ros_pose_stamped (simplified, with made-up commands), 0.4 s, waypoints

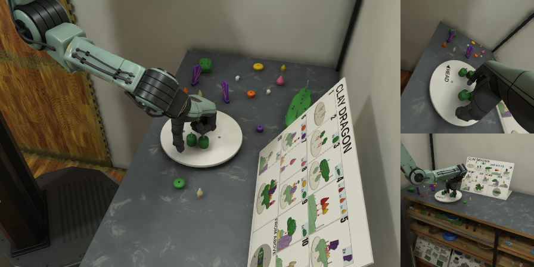R 459 -343 51, 0 -1 -100, 85 52 0, 47, tips 20 11 148, 19 101 150, 8 53 89, -13 49 79. Base. Camera 251 -992 715, 24 68 -69, 94 -34 -1
pose: {position: {x: 0.4587, y: -0.3432, z: 0.0512}, orientation: {x: 0.490, y: 0.872, z: -0.003, w: 0.001}}
gripper: {position: 0.0473}
thumb: {thumb_x: 0.0196, thumb_y: 0.0107, thumb_z: 0.1485}
index: {index_x: 0.0193, index_y: 0.1013, index_z: 0.1498}
middle: {middle_x: 0.0081, middle_y: 0.0528, middle_z: 0.0892}
ring: {ring_x: -0.0132, ring_y: 0.0485, ring_z: 0.0792}
base: {forward: 0.0000, left: 0.0000, turn_left: 0.000}

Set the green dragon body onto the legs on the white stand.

pose: {position: {x: 0.4978, y: -0.3403, z: 0.1948}, orientation: {x: 0.531, y: 0.847, z: -0.007, w: 0.007}}
thumb: {thumb_x: 0.0195, thumb_y: 0.0102, thumb_z: 0.1485}
index: {index_x: 0.0193, index_y: 0.1015, index_z: 0.1498}
middle: {middle_x: 0.0081, middle_y: 0.0529, middle_z: 0.0894}
ring: {ring_x: -0.0132, ring_y: 0.0485, ring_z: 0.0793}
